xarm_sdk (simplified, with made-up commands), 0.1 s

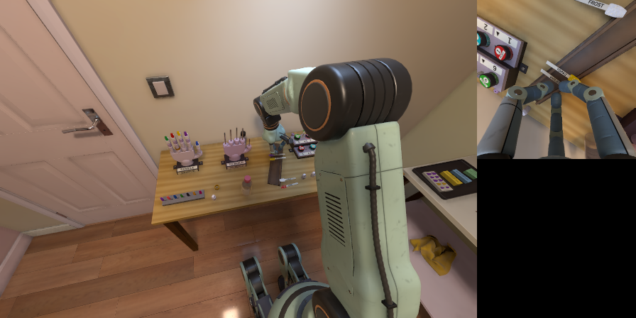R 518 -132 750, -5 -31 -95, 17 93 -31, 11, tips 0 -14 147, 11 6 147, -12 6 147. Base. Camera 83 187 1301, 61 -19 -77, -30 -95 0
arm.set_servo_cartesian([517.9, -132.2, 750.3, -161.8, 0.2, 169.7])
arm.set_gripper_position(65)
arm.move_thumb(0.0, -13.6, 146.6)
arm.move_index(11.5, 6.2, 146.7)
arm.move_middle(-11.9, 6.5, 146.9)
base.move(0.0, 0.0, 0.0)

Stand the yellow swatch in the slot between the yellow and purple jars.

arm.set_servo_cartesian([503.0, -133.9, 733.0, -161.9, 0.2, 169.7])
arm.set_gripper_position(67)
arm.move_thumb(0.0, -14.2, 146.6)
arm.move_index(11.7, 6.5, 146.9)
arm.move_middle(-12.2, 6.6, 147.1)
base.move(-0.1, -0.2, 0.0)
